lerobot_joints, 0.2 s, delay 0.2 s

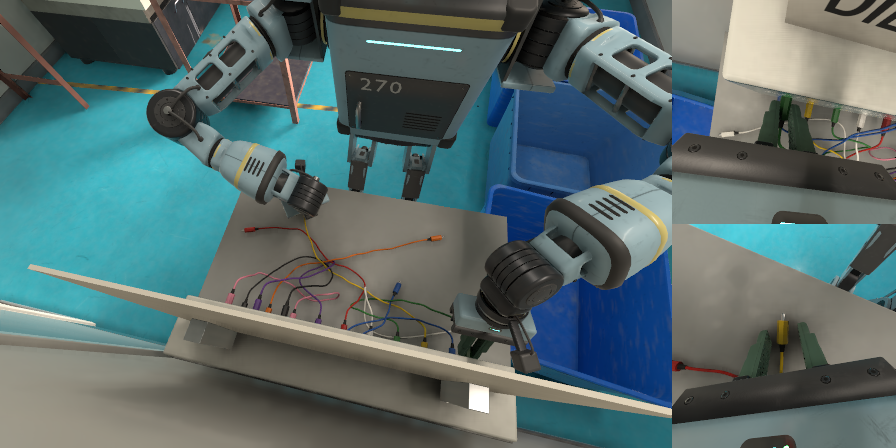R joints 87 41 -104 116 -95 93 42, 284 -217 15, -36 -26 -90, -59 81 0, 35. L joints 116 34 -113 92 -102 60 -118, 595 194 163, 41 -1 -91, -1 -100 0, 13. Torso joints 491. Base. Camera 675 -15 765, -42 -12 -90, -21 98 -3
{"right_j1.pos": 87.2, "right_j2.pos": 40.6, "right_j3.pos": -104.0, "right_j4.pos": 115.9, "right_j5.pos": -95.0, "right_j6.pos": 93.4, "right_j7.pos": 42.3, "right_grip.pos": 32, "left_j1.pos": 116.3, "left_j2.pos": 34.3, "left_j3.pos": -113.2, "left_j4.pos": 91.8, "left_j5.pos": -102.3, "left_j6.pos": 60.5, "left_j7.pos": -118.0, "left_grip.pos": 11, "t1.pos": 490.6, "forward.pos": 0.0, "left.pos": 0.0, "turn_left.pos": 0.0}

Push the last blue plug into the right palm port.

{"right_j1.pos": 87.0, "right_j2.pos": 40.6, "right_j3.pos": -104.2, "right_j4.pos": 115.9, "right_j5.pos": -95.3, "right_j6.pos": 93.2, "right_j7.pos": 42.4, "right_grip.pos": 32, "left_j1.pos": 116.6, "left_j2.pos": 35.0, "left_j3.pos": -113.4, "left_j4.pos": 93.7, "left_j5.pos": -104.1, "left_j6.pos": 60.1, "left_j7.pos": -116.3, "left_grip.pos": 0, "t1.pos": 490.4, "forward.pos": 0.3, "left.pos": 0.0, "turn_left.pos": 0.0}
